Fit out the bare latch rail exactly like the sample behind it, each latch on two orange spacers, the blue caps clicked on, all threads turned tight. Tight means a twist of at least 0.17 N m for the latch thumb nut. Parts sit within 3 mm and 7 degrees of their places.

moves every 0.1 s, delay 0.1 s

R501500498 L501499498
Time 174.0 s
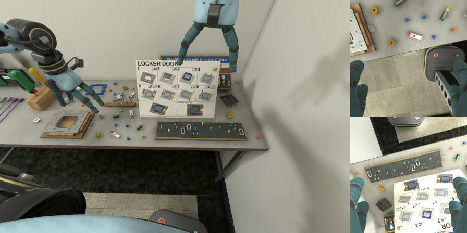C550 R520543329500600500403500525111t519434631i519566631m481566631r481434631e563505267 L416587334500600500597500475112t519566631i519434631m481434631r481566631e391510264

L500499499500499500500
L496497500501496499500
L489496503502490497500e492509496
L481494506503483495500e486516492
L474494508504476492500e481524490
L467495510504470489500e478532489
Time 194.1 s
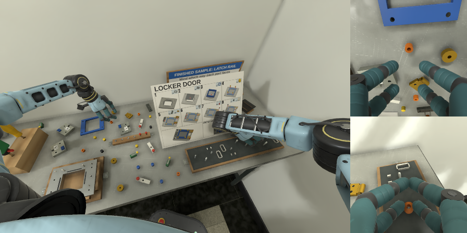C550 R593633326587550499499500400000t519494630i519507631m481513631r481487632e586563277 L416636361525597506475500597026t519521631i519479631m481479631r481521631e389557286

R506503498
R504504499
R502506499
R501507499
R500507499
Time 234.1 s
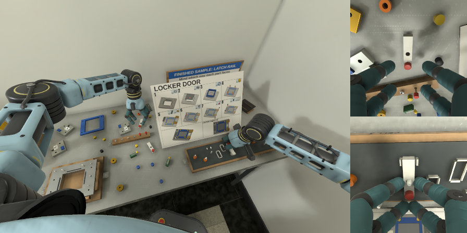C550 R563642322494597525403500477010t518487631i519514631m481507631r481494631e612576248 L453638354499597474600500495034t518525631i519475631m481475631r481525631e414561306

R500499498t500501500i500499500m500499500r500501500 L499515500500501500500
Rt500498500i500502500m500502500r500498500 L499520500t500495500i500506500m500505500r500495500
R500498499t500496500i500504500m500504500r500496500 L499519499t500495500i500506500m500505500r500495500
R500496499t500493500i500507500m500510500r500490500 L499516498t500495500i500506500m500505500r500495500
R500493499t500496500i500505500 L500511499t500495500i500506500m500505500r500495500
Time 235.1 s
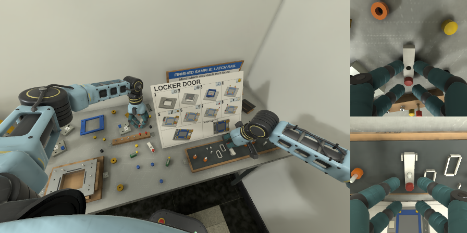C550 R564636321494597525403500475021t518481631i519519631m481517631r481483631e614573247 L453646354499597474600500494011t518514632i519487632m481488631r481512631e416565307

R554483463498480499500 Lm500505500r500495500
R560493459498479499500 Lm500505500r500495500
R561497457498479499500 Lt500497499i500504499m500502499r500498499
R562499457498480499500 Lt500494498i500509497m500507496r500494496
R560500458498480499500 L500500499t500493498i500511496m500508496r500492496
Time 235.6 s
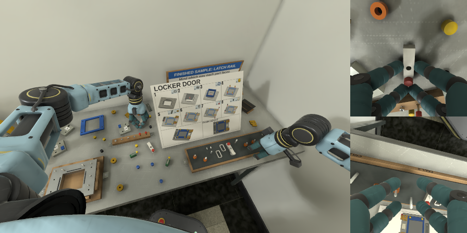C550 R585629306489597521414500450019t518482631i519518631m481518631r481482631e624563226 L452647354499597474600500494012t518514631i519486631m481493632r481507631e416565307

R552499464498483499500 L500494499m500508496r500492496
R540499472498487499500 L500485496
R524499483499492499500 L499468483500498500500
R511500491 L499454467500496500500t500495498i500509497m500506497r500494497
L500455447500495500500i500507498m500505498r500495498
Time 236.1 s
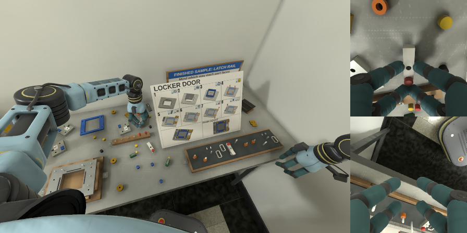C550 R605629292485598515427500432019t518482631i519518631m481518631r481482631e625556210 L452642352499597474600500494009t518513631i519487631m481494630r481506630e413563306

L503464431500495500500i500509497m500506497r500494497
L511479422499495500500i500510496m500507497r500493497
L520489420498494500500t500494498i500511496
L534496426498494500500e491498492
L548498435498494500500i500510496
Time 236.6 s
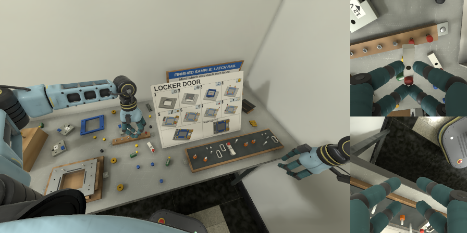C550 R606629292486598515428500431019t518482631i519518631m481518631r481482631e626556210 L456629327500597476600500501009t518513631i519487631m481494630r481506630e396557296

L562499451498494500500
L573499468499494499500
L579499485499494499500
L583500497499494499500
L584500505500494499500
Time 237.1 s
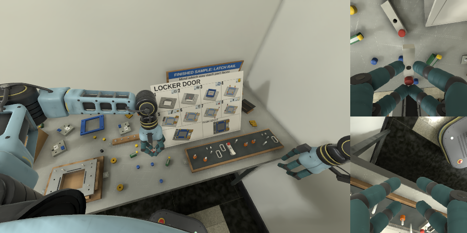C550 R606629292486598515428500431019t518482631i519518631m481518631r481482631e626556210 L481629308502597475600501510009t518513631i519487631m481494630r481506630e407559304

L585499509500494499500e577507523
L584499510500494499500e580504516
L584500509501494499500
R499499499 L584504504501494499500
L580509498501495498500
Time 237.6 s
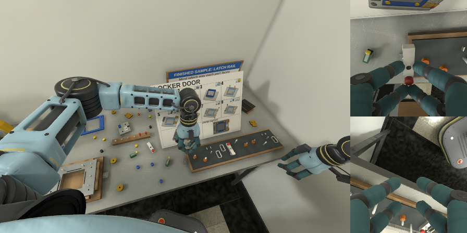C550 R606629292486598515428500431019t518482631i519518631m481518631r481482631e625556210 L516629311503596474598502518009t518513631i519487631m481494630r481506630e440562313

L563517493501495498500
L543522491
L523518493
hold
L502503498501499499500
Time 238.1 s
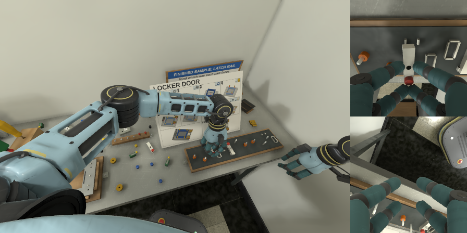C550 R606629292486598515428500431019t518482631i519518631m481518631r481482631e625555210 L540636310505596474597501523009t518513631i519487631m481494630r481506630e463567309

Lt500496499i500507497m500504498r500496498
Lt500498499i500505498m500502499r500498499
hold
Lt500497499m500503499
Lr500497499
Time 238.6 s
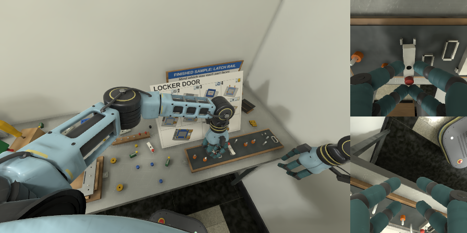C550 R606629292486598515428500431019t518482631i519518631m481518631r481482631e625555210 L541637309506597475597500524010t518514631i519487631m481493630r481507630e464567309

R498499499 L498499500
hold
R498499499
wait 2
L498500499
L498501498
L498502498500501500500
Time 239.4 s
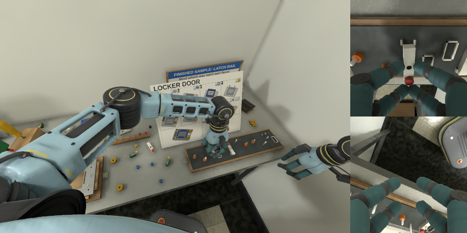C550 R606629292486598515428500431019t518482631i519518631m481518631r481482631e625555210 L541637310506597475597500524010t518514631i519487631m481493630r481507630e464567309

L498504498
L498506498
L499507499
L499507499
L498507499
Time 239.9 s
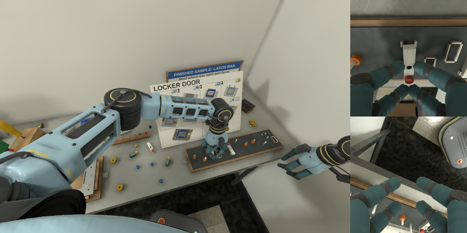C550 R606629292486598515428500431019t518482631i519518631m481518631r481482631e625555210 L541639309506597475597500523010t519514631i519487631m481493630r481507630e464568309

L498507499
L498507499
L499506499
L499504499t500495498i500506498m500504498r500495498
Lt500496499i500505499r500496499
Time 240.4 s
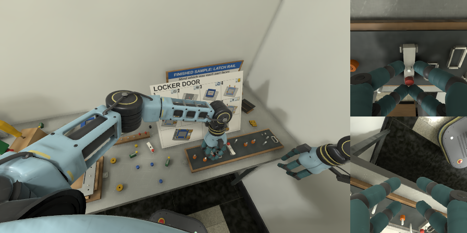C550 R606629292486598515428500431019t518482631i519518631m481518631r481482631e625555210 L540642309506597475597500523010t519514631i519487631m481493630r481507630e464569308

Lt500496499i500506498r500496498
Lt500495499i500508497m500506498r500495498
L499499499t500494498i500509496m500507497r500493497
hold
Lt500495498
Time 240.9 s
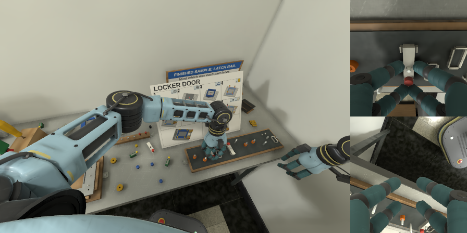C550 R606629292486598515428500431019t518482631i519518631m481518631r481482631e625555210 L541642309506597475597500523009t519513631i519487631m481494630r481506630e465569308

Lr500494497
hold
hold
Rt500493500i500507500m500507500r500493500 Lt500497499i500506498m500504498r500496498
L498499499t500499500i500501500m500501500r500499500
L498498499t500501500i500498500m500498500r500501500
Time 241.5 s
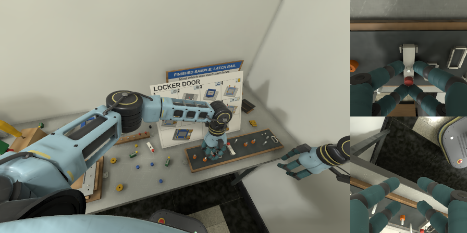C550 R606629292486598515428500431026t518479632i519521631m481521631r481479631e625555210 L541642309506597475597500523010t519513631i519487631m481493630r481506630e464569308

R496499499 L499497499t500504500i500496500m500496500r500504500
R484499498 L499496499t500506500i500495500m500492500r500508500
R467499498 L499493499m500491500r500509500
R446499497 L497485499t500501500i500499500r500508501
R429499497 L492476498
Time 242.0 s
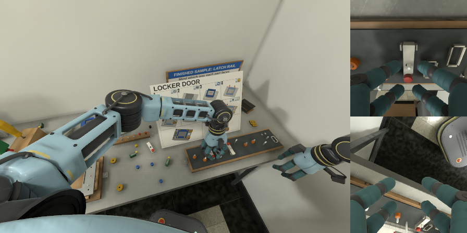C550 R601629292486598515428500431033t518475631i519525631m481525631r481475631e625556211 L540641309506597475597500523020t519519631i519482631m481486631r481513630e464569308

R419499496 L474470493
R415499496 L453470487501500500500
R415499495 L434478483
R414499495e486528552 L423488483
R415499495e479531557 L418495484500500501500
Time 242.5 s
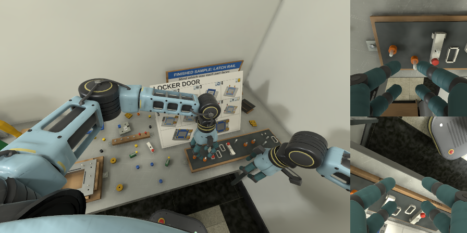C550 R566629290486598515428500431033t518475631i519525631m481525631r481475631e624564223 L525630306506597477597499523019t519518631i519482631m481483631r481517631e449563313

R415499495e470532562 L417499487
R416499495 L417500491
R416499495 L417500495500500501500
R415499495 L416500499
R415499495 L416500502
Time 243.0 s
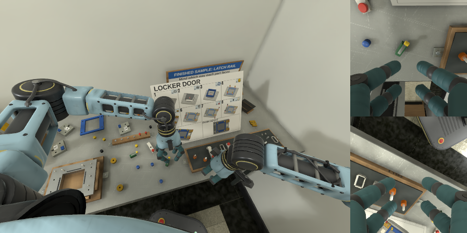C550 R531629289486598515428500431033t518475631i519525631m481525631r481475631e611578248 L491629302507597478597499524019t519518631i519482631m481483631r481518631e417560308

R415499495 L417500506500500501500
R415500494 L418500510
R417506494 L419501514501500502500
R422514495 L420501518
R439522496 L421500522
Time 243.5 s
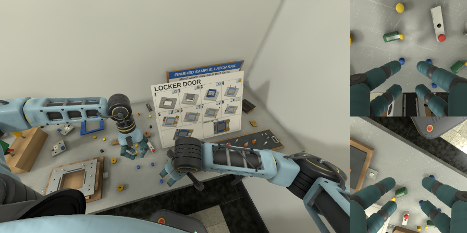C550 R496630288486598515428500431033t518475631i519525631m481525631r481475631e582587269 L458629307507597478597499524019t519518631i519482631m481483631r481518631e390556288

R459526497 L422500526501500501500
R479521498 L423499530501499501500
L426500531
R499504499 L437499528
L451500523501500501500
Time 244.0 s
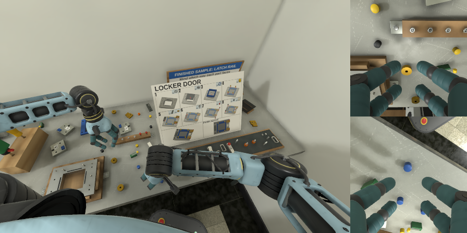C550 R482638287486598515428500431033t518475631i519525631m481525631r481475631e566590271 L426629319506598479597499525019t519518631i519482631m481483631r481518631e380553272

R501500499500499500500 L470500514
L485500507
hold
hold
hold
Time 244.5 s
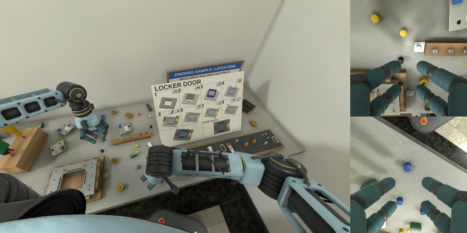C550 R482638287486598515428500430033t518475631i519525631m481525631r481475631e566590271 L416630324506598480597499525019t519518631i519482631m481483631r481518631e380553270

hold
hold
L501499498
R502500498 L502499498
hold
L502499499
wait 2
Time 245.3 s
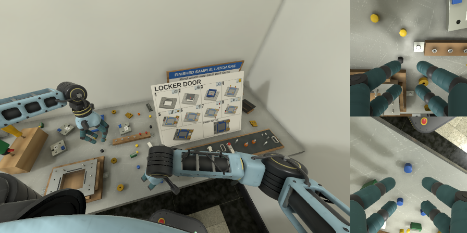C550 R482638287486598515428500430033t518475631i519525631m481525631r481475631e566590271 L416630324506598480597500525019t519518631i519482631m481483631r481518631e380553270

hold
R501507499t500506500i500494500m500495500r500505500 Lt500507500i500493500m500492501r500508500
R501515499
R502520499t500506500i500494500m500495500r500505500 Lm500494500r500506500
R502520499t500506500i500494500m500495500r500505500 Lm500497500
R501515499t500506500i500494500m500495500r500505500
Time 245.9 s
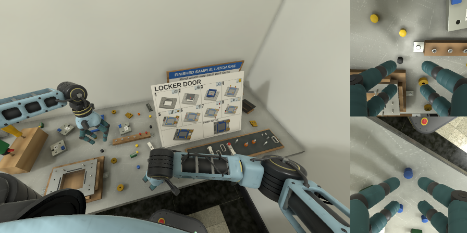C550 R483643287486598515428500430021t518482631i519519631m481520631r481480631e566592270 L416630324506598480597500525032t519525631i519476631m481476631r481525631e380553270

R501511499t500506500i500494500m500495500r500505500
Rt500506500i500494500m500495500r500505500
Ri500497500m500495500r500505500
Rt500500499i500499499m500495500r500505500
R500502499t500500499m500495500r500505500
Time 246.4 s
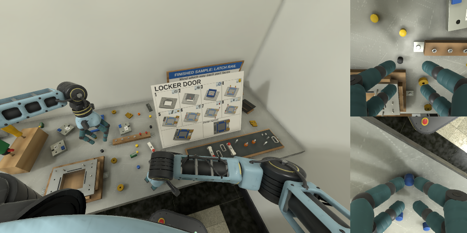C550 R483647287486598515429500430010t518488632i519514632m481513631r481487631e566593269 L416630324506598480597500525033t519525631i519475631m481475631r481525631e380553270

Rm500495500r500505500
Rm500495500r500505500 L503499497500501500500
Ri500499500m500495500r500505500 L512498491500504500500
Rt500503499i500496499m500497499r500503499 L525497482500508501500
Rt500506498i500491497m500493496r500507496 L542498470500514501500
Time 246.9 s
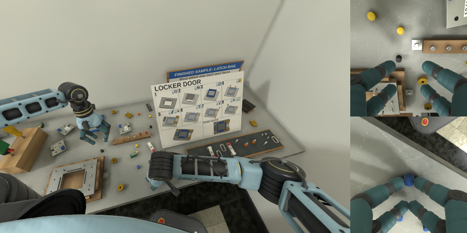C550 R483647287486598515429500430010t518487631i519514631m481507632r481493632e566593269 L418629322505598479597500522033t519525631i519475631m481475631r481525631e380553270

R501500499 L555499461500518500500
R501494499t500506498r500507496 L563500455500521500500
R503486500501501501500 L567501453500522500500e511504526
R512470504501504501500 L567507452500522500500e517506535
R525457510500507500500 L563513454500521499500
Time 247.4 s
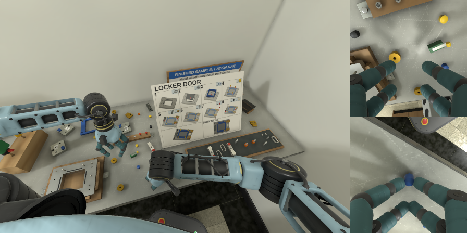C550 R483645287486598515428500431008t518489631i519514631m481506630r481494630e567593269 L441630306498598480600501495033t519525631i519475631m481475631r481525631e382554275

R542456517500510500500 L550521463499519499500
R555464524500512500500 L534525474499515499500
R564477528500512500500 L519520485
R569488530500512499500 L509511493
R571494530500512499500
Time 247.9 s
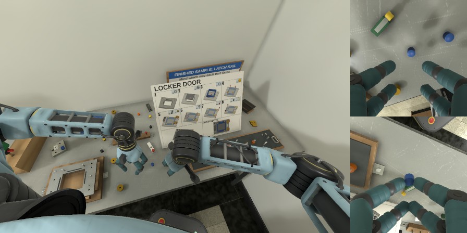C550 R502630296487598517419500442008t518489631i519514631m481506630r481494630e580587269 L457638294494598480596501473033t519525631i519475631m481475631r481525631e390559288

R572498530500512499500
R572499531500512500500
R572500531500512500500
R572500531500512500500
R572501531500513499500
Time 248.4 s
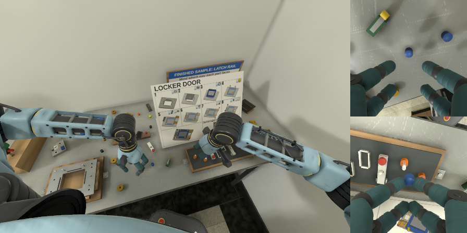C550 R532629309490598518410499457008t518489631i519514631m481506630r481494630e600582259 L458639294494598480596500473033t519525631i519475631m481475631r481525631e391559289

R570505530501512499500
R567511529501512499500
R553518522501510499500
R537523515500508499500
R519518507
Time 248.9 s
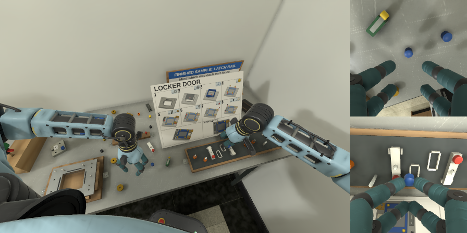C550 R559634321494598520404500472008t518489631i519514631m481506630r481494630e610578251 L458639294494598480596500473033t519525631i519475631m481475631r481525631e391559289

R508510503
R502503500501501500500
hold
hold
hold
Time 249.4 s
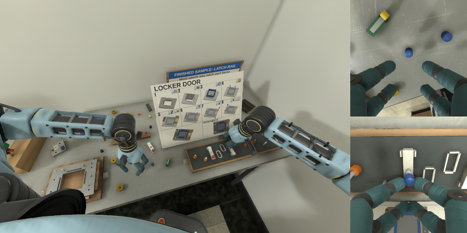C550 R563637323495598520403500475008t518489631i519514631m481506630r481494630e610579249 L458639294494598480596500473033t519525631i519475631m481475631r481525631e391559289

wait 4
R500499498
R501499496
R502500495
R502503495
R501505497
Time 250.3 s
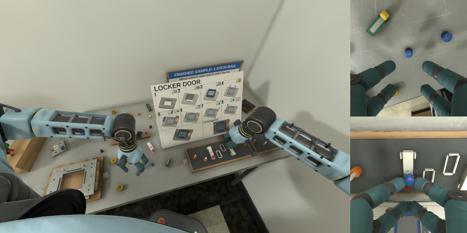C550 R563637322495598520403500475008t518489631i519514631m481506630r481494630e611579249 L458639294494598480596500473033t519525631i519475631m481475631r481525631e391559289

R500506498
R500505499
R500504499
hold
hold
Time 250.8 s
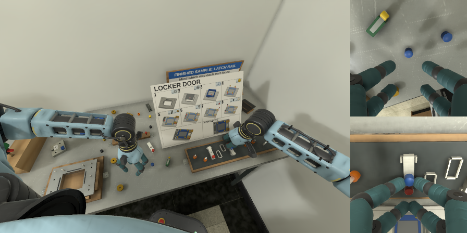C550 R563640322495598520403500475008t518489631i519514631m481506630r481494630e610579248 L458639294494598480596500473033t519525631i519475631m481475631r481525631e391559289

Rt500504498r500506497
Rt500502499i500496499m500497499r500503499
Rt500499500i500501500m500501500r500499500
Rt500498500i500503500m500503500r500497500
Rt500496500i500505500m500505500r500496500
Rt500496500r500496500
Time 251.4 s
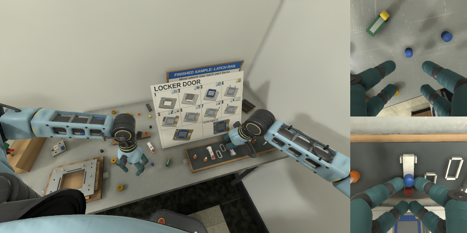C550 R563640321495598520403500475012t518487631i519515631m481508630r481492630e610579248 L458639294494598480596500473033t519525631i519475631m481475631r481525631e391559289

Rt500498500i500501500m500506500r500493500
Rt500499500i500499500m500506500
Rr500495500
R500497499
R500493499
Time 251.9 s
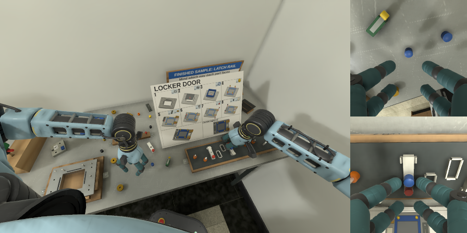C550 R563640321495598520403500475017t518483631i519517631m481515630r481485630e610579248 L458639294494598480596500473033t519525631i519475631m481475631r481525631e391559289

R500491499497500499500
R499491499494500498500
R499494500493500498500
hold
R500498499
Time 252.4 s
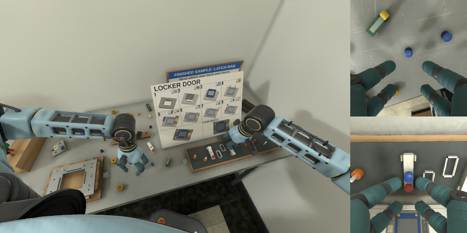C550 R563637321496599515403500475017t518483631i519517631m481516630r481484630e609579251 L458639294494598480596500473033t519525631i519475631m481475631r481525631e391559289

hold
hold
hold
Rt500504500i500495500m500496500r500503500
hold
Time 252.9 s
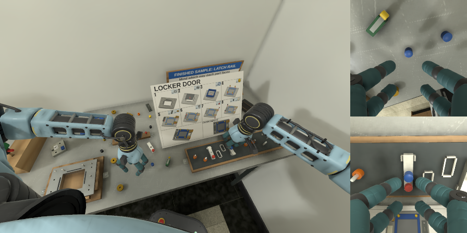C550 R563637321497599514403500475017t518483631i519517631m481516630r481484630e609578251 L458639294494598480596500473033t519525631i519475631m481475631r481525631e391559289

Rt500504500i500495500r500503500
Rt500504500i500495500m500496500r500504500
Rt500504500i500495500
Rt500504500i500495500m500496500r500503500
Rt500505500i500495500m500496500r500504500
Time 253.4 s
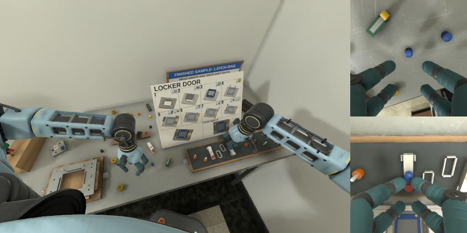C550 R563637321497599514403500475004t518489631i519510631m481511630r481488630e609578251 L458639294494598480596500473033t519525631i519475631m481475631r481525631e391559289

Rt500505500i500496500
R500501499m500496501r500504501
R500505499m500496501r500504501
R500510499r500504500
R500514499t500505498i500492497m500495498r500505498
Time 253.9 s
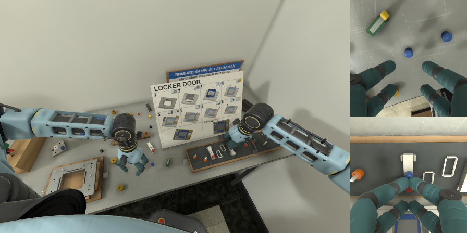C550 R563637321497599514403500475000t518494632i519507632m481507632r481492631e609579251 L458639294494598480596500473033t519525631i519475631m481475631r481525631e391559289

R500517499t500511495i500483492m500486492r500514492
Rt500520489i500471482m500473482r500526483
R500513499t501527483i500462471m500465472r500535473
R500504499m500466473r500534474
R500497499i500463472
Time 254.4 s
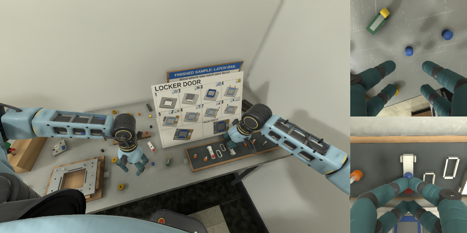C550 R564638323497599513403501475000t518494631i519506631m481504631r481495630e609579253 L458639295494598480596500473033t519525631i519475631m481475631r481525631e392559291

R500495499m500467474
hold
hold
hold
hold
